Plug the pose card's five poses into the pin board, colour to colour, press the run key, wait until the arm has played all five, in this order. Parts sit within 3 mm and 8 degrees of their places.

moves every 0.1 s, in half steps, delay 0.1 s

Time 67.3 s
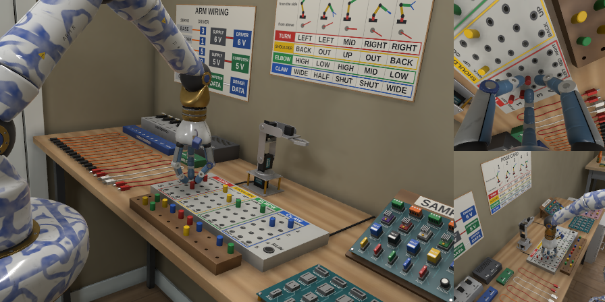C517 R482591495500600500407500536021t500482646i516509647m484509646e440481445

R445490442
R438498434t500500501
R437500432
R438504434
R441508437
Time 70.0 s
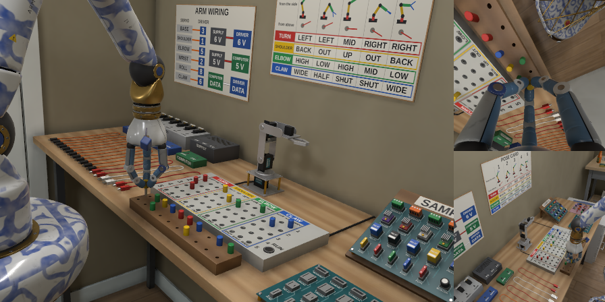C517 R461586472500600500407500536007t500490647i510506646m489507646e427466426

R586496522
R596500525
R598502524t500510494i486492491m513492492
R595504523t500512494i484491490m515491491
R590510522m516491490
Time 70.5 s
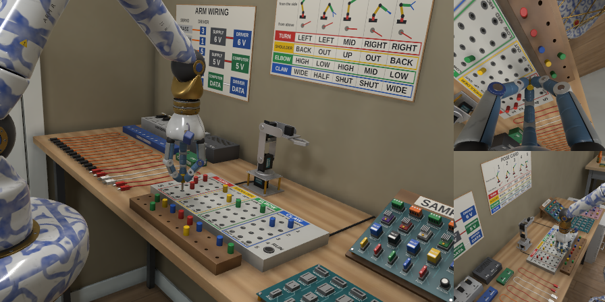C517 R485585478499600499407500536007t500491646i510506646m489507646e440474434

R569526516t500512494
R542540509
R517530504
hold
Rt500510495i486493492m513492492
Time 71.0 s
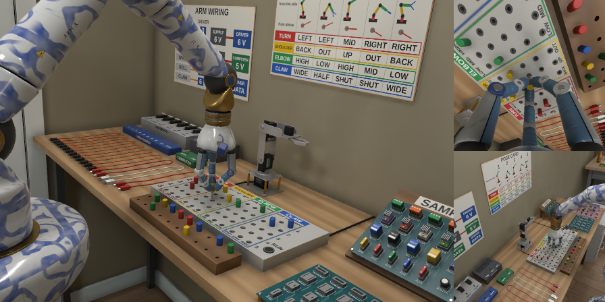C517 R497591481500600500407500536007t500491646i510506646m489507646e447481439

Rt500508496i488494493m511494494
hold
R502502499
R502504499
R500508500
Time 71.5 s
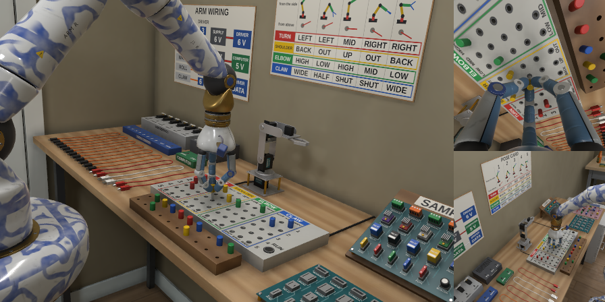C517 R498592481500600500407500536007t500491646i510506646m489507646e447481439

R500510500
R500510500
R500510500
R500512500
R500512500
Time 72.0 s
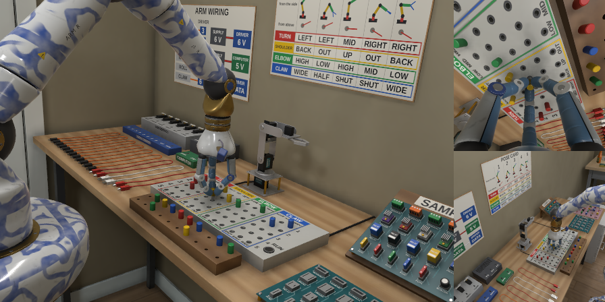C517 R497595481500600500407500536007t500491646i510506646m489507646e448482440

R500512500
R500510500
R500510500
R500508500
hold
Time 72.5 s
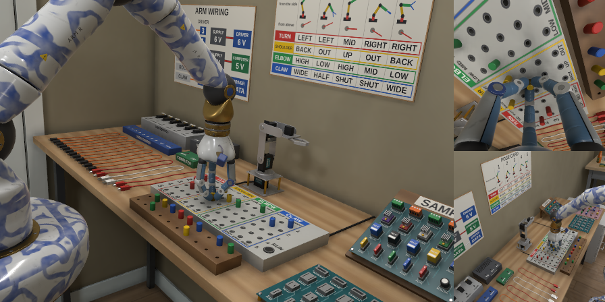C517 R498597481500600500407500536007t500491646i510506646m489507646e449483440

Ri487494493m512493493
Rt500510495i485493492m514492492
Rt500511494i484493491m515492491
R500502500t500505497i492496496m507496496
R500500500t500499500i501500500m500500501
Rm499501500
Rt500498500i501501500m498501500
Rt500498500i501501500
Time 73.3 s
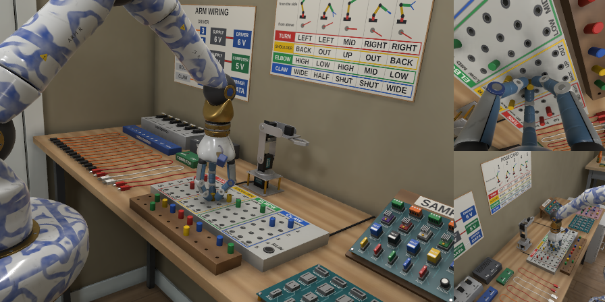C517 R498597481500600500407500536011t500489647i512506647m487507646e449483440

R500498500t500497500i503502500m497502500
R500492500t500493500i505503500m495503500
R500480500i504503500m496502500
R493470492i502502500m499501500
R481464484e472474483
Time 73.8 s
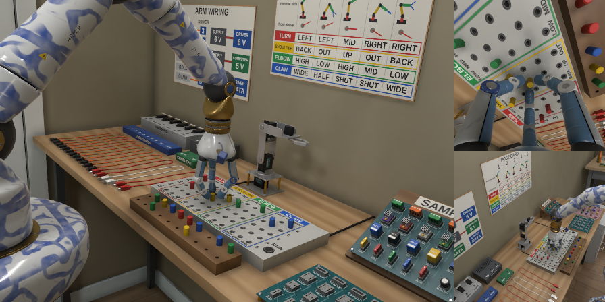C517 R497594480500600500407500536022t500481647i516509647m483510646e448481439

R462470470e463466476
R441484454e459460467
R430498442e459458462
R425506439
R437512449
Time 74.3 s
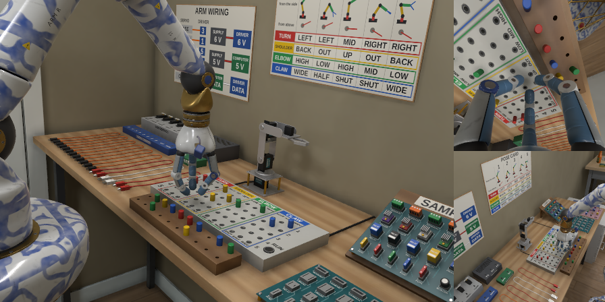C517 R480591467501600500407500536022t500481647i516510647m484510646e437471430

R456520464
R475518480
hold
hold
R500500500
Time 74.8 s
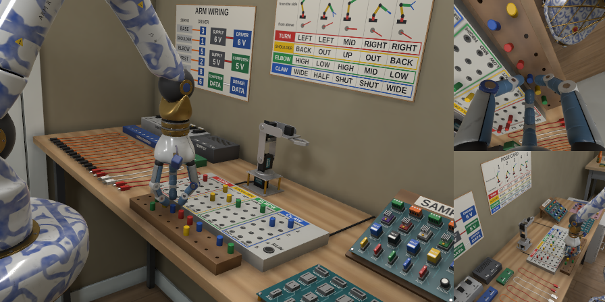C517 R476593464500600500407500536022t500481647i516510647m484510646e435469428

Rt500501500i499499500m499500500
R500508500t500505500i495497500m503498500
R501520497
R501524497t500505500i495497500
R500518500t500505500i495497500m504498500
Rt500505500i495497499m504498500
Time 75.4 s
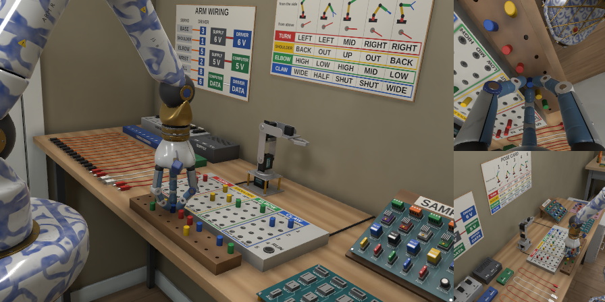C517 R476597463500600500407500536013t500486647i511507647m486508646e437471430

Rt500505500i499499499m504498500
Rt500503498i495497497m503498498
Rt500507495i488493493m509494494
R500492500t500508495i486492492m511493493
R500478500
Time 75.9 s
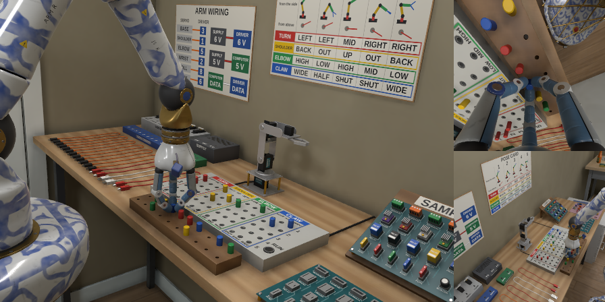C517 R476598463500600500407500536008t500489646i509505647m488507646e437471430

R500460500i488494493
R500446500
R512446497
R531462492t500509495i487493492m512493493
R555480487t500511494i486492491m514492491
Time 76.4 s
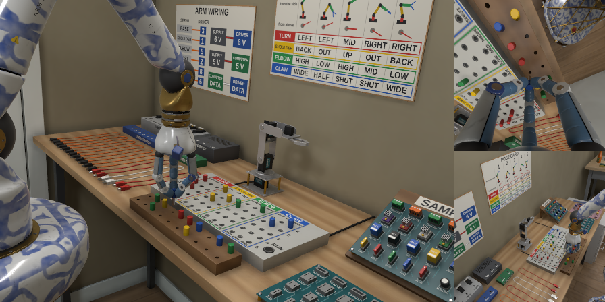C517 R478586463500600500407500536007t500489646i509505646m488507646e433467424

R575492483t500508496i489494494m511494494
R586498479
R591500479
R588500478t500509496i488494493
R586500479t500508496e543526511
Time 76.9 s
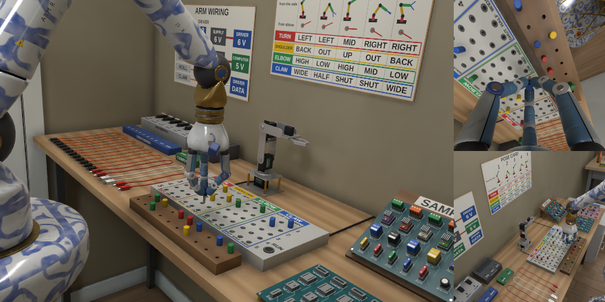C517 R498585458499600500407499536007t500489646i509505646m488507646e445472425

R586504479
R587508481t500509495i487493492m512493493
R573520482t500511494i486492491m514492491
R548536490t500512494i484492490m516492491
R524534495
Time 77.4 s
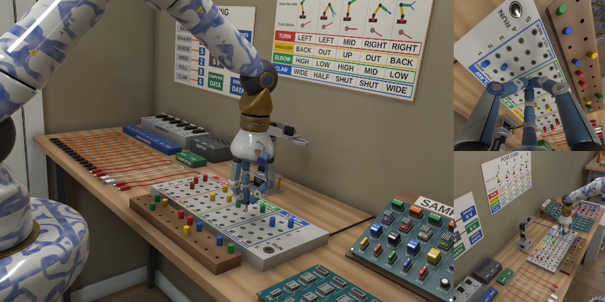C517 R518588453499600500407499536007t500490646i509505646m488507646e457481427

R508518499
Rt500509495i486493492m513492492
Rt500507496i489494494m511493494
hold
R499500498m511494494
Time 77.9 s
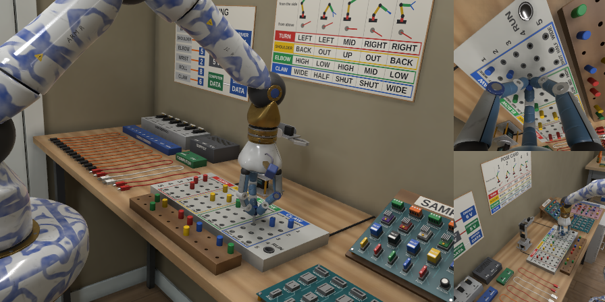C517 R520591452500600500407500536007t500489646i509505646m488507646e458482428

R499502498i489495494
R499504498
R500508500
R500510500
R500512500
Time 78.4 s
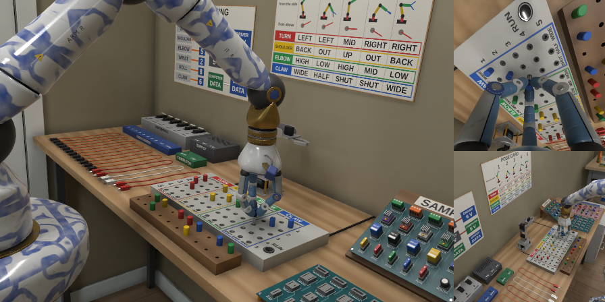C517 R520593452500600500407500536007t500489646i509505646m488507646e459483428

R500512500
R500512500
R500512500
R500512500
R500510500
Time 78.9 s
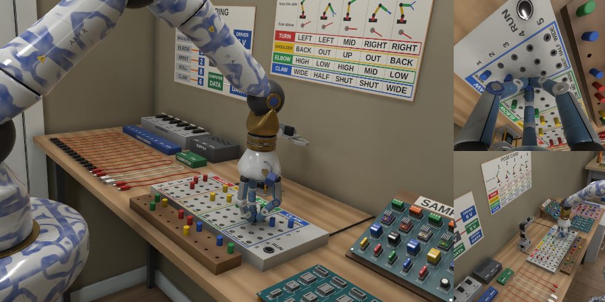C517 R520596452500600500407500536007t500489646i509505646m488507646e460484429

R500508500
R500506500
Rt500508496i488495493
R500502500t500509495i486494492m513492492
Rt500511495i485493491m515492491
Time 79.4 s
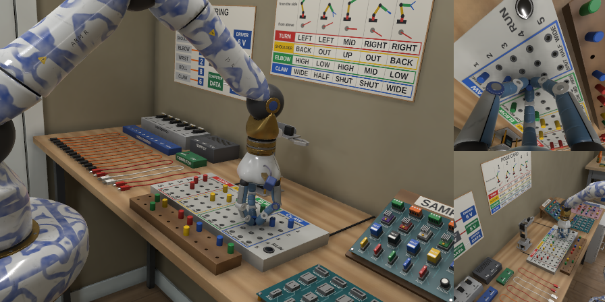C517 R520597452500600500407500536007t500489646i509505646m488507646e461485429

Rt500507497i490495495m510494495
R500500500t500502499i498499499m502499499
Rt500499500i501500500m499500500
R500500500t500498500i501501500m499501500
Rt500498500i501501500m498501500
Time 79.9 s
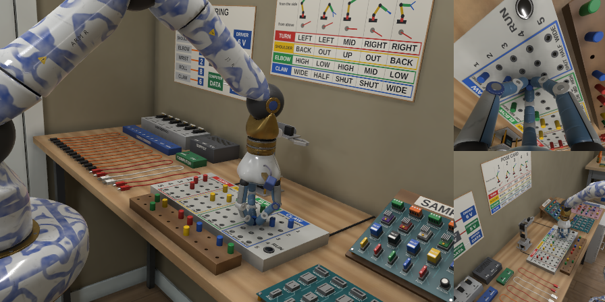C517 R520597452500600500407500536010t500488646i510506647m487508646e461485429

R500498500t500497500i502501500m498501500
R500494500t500495500i506504500m496502500
R500484500t500495500
R499474496m498501500
R491466482i502501500
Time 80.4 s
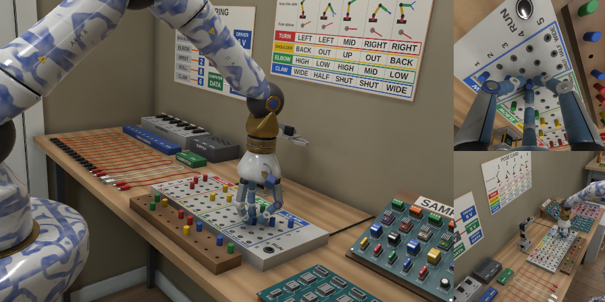C517 R520595452500600500407500536021t500482646i516509647m484510646e459483428

R482466460
R471478432
R463494411
R459504402
R460510408e478476466
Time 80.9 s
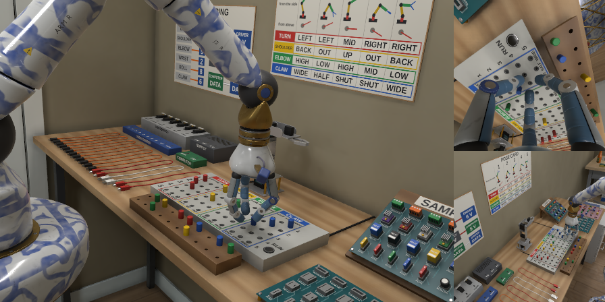C517 R513590437500600500407500536022t500482646i517510647m483510646e453474418

R469516431
R481520458
R492512480
hold
hold
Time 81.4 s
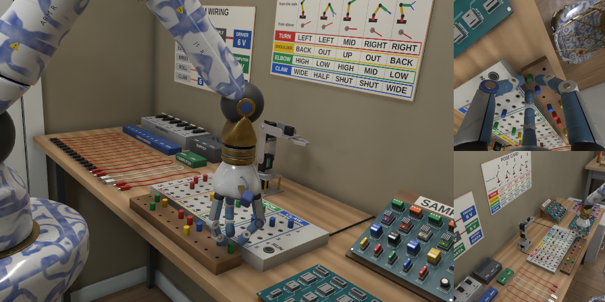C517 R507593424500600500407500536022t500482646i517510647m483510646e451472414

hold
R502514499t500503501i496498500m502498501
R502526499t500504501i495497500m503498501
R500522500t500505500m504498500
R500512500t500506500i495497500m505497500
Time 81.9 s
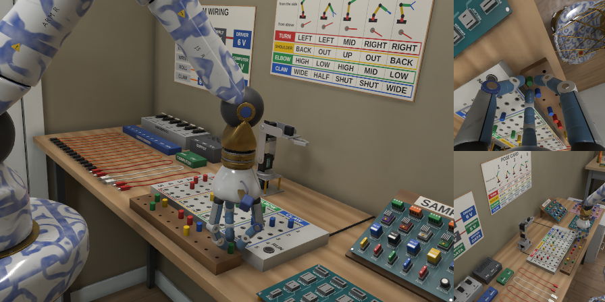C517 R508597424500600500407500536016t500485647i513508647m485508647e454474415

Rt500506500i495497500m505497500
Rt500505500i495497500m505497500
Rt500503498i496497497m504498497
R498498501t500507495i490494493m510494493
R500488500t500512493i484491489m516491489
